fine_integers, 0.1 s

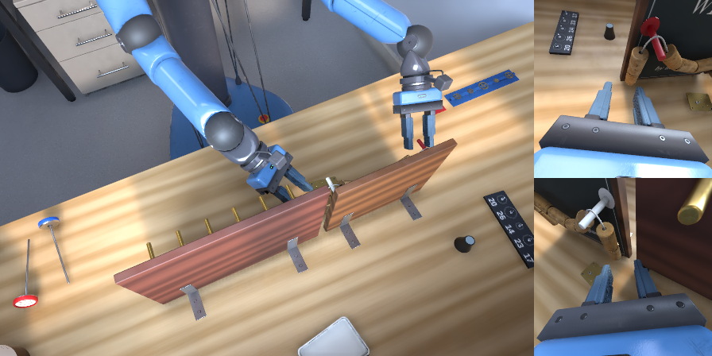R 640 -94 88, 68 38 -63, 49 -87 1, 38. L 688 212 89, 70 -35 -62, -45 -90 0, 38. Base. Camera 880 -308 811, -39 22 -89, 55 83 -4
64031,-9396,8809,-25728,-6812,-12217,3774,68788,21198,8881,25939,-6102,12504,3771,0,0,0

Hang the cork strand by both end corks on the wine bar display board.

61574,-10669,9172,-25721,-6816,-12222,4574,66259,22433,9241,25924,-6111,12521,4571,-2,-8,-4
